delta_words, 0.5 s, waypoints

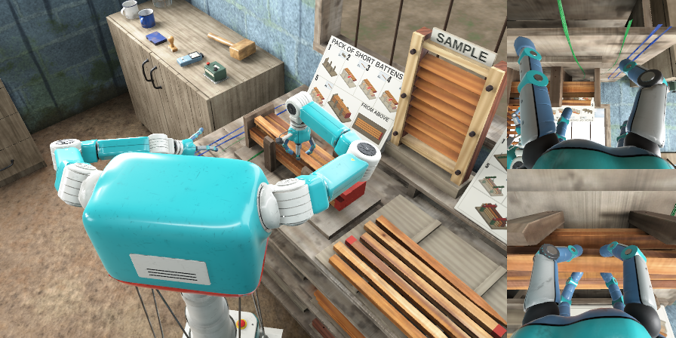R 95 1125 1185, 0 100 0, 13 0 99, 42, tips 0 -26 121, 25 0 121, 0 29 122, -28 0 122. L -252 1160 1240, 61 64 46, -79 54 29, 100, tips 0 57 123, 90 0 114, 0 -57 123, -90 0 114. Base. Camera 2093, -4 71 70, 100 6 0

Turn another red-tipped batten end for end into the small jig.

R left 16 down 7 away 6 tipaway 0 close 15t500510496i485496493m504487495r513496495 L right 0 tipaway 0 close 1t500500500i504500496m500500500r496500497 B500500500
